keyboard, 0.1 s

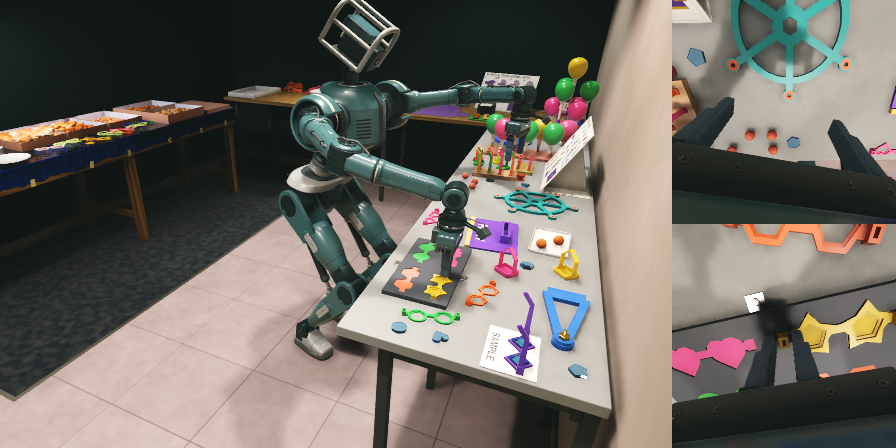R 293 613 1037, 0 100 0, -43 0 -90, 20. L 651 467 1614, 0 100 0, -64 0 -77, 110. Base. Camera 1349, 0 42 91, 100 -1 0

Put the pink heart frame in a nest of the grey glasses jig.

R> d1 r12 w5 q1
